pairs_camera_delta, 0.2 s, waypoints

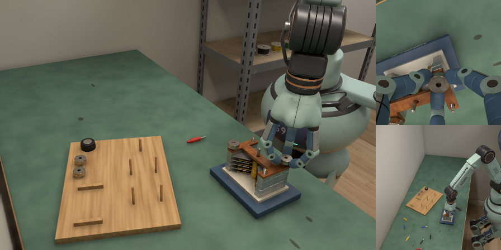R 192 63 679, -4 85 52, -35 48 -81, 19, tips 0 -17 147, 16 8 145, -15 7 146. Base. Camera 497, 3 -86 -52

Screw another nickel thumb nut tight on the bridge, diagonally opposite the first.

position x=+1 y=+1 z=-2 rotation rx=-1.0 ry=+24.4 rz=+14.7 grip=-15 thumb thumb_x=+1 thumb_y=+9 thumb_z=-4 index index_x=-12 index_y=-6 index_z=-6 middle middle_x=+11 middle_y=-3 middle_z=-5 | base forward=+0 left=+0 turn_left=+0.0
